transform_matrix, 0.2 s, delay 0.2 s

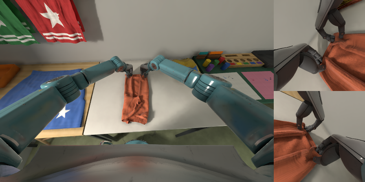R 642 -58 799, 1 0 -100, 88 48 0, 16, tips 15 30 124, 21 62 125, 4 61 125. L 637 59 799, 1 0 -100, -93 37 -1, 12, tips 15 -32 125, 21 -58 125, 4 -60 125. Base. Head 0 57. Camera 138 0 1346, 54 0 -84, 0 -100 0
right matrix: -0.483 0.876 0.005 0.642 0.876 0.483 0.000 -0.058 -0.002 0.005 -1.000 0.799; gripper: 0.016; thumb: 0.015 0.030 0.124; index: 0.021 0.062 0.125; middle: 0.004 0.061 0.125
left matrix: -0.369 -0.929 0.007 0.637 -0.929 0.369 -0.001 0.059 -0.001 -0.007 -1.000 0.799; gripper: 0.012; thumb: 0.015 -0.032 0.125; index: 0.021 -0.058 0.125; middle: 0.004 -0.060 0.125
base: 0.000 0.000 0.000
head: 0.000 1.000

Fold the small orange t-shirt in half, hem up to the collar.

right matrix: -0.481 0.877 0.002 0.638 0.877 0.481 -0.002 -0.061 -0.003 0.001 -1.000 0.795; gripper: 0.000; thumb: 0.015 0.036 0.124; index: 0.021 0.054 0.126; middle: 0.004 0.052 0.126
left matrix: -0.368 -0.930 0.002 0.633 -0.930 0.368 0.002 0.063 -0.002 -0.001 -1.000 0.795; gripper: 0.000; thumb: 0.016 -0.040 0.125; index: 0.021 -0.050 0.126; middle: 0.004 -0.052 0.125
head: -0.003 1.000
